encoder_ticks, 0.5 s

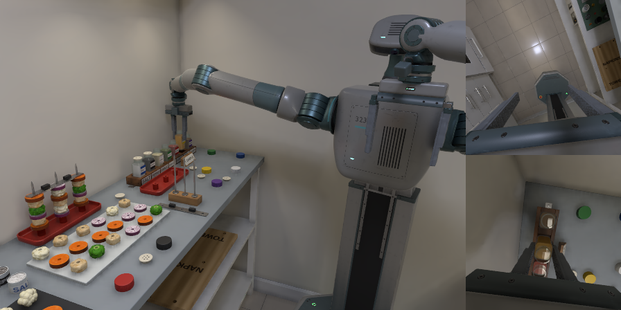R joints 126 67 83 55 -117 -77 44, 47 -951 108, 0 0 -100, -28 96 0, 43. L joints 115 29 -71 129 -53 98 -73, 349 94 329, 0 0 -100, 0 -100 0, 128. Torso joints 709. Base. Camera 1161 207 563, -76 -56 -32, -60 80 2
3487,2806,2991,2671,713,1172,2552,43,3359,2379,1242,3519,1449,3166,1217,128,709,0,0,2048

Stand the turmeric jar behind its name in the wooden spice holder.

3464,2814,3033,2677,709,1197,2557,35,3359,2379,1242,3519,1449,3166,1217,128,709,0,0,2048
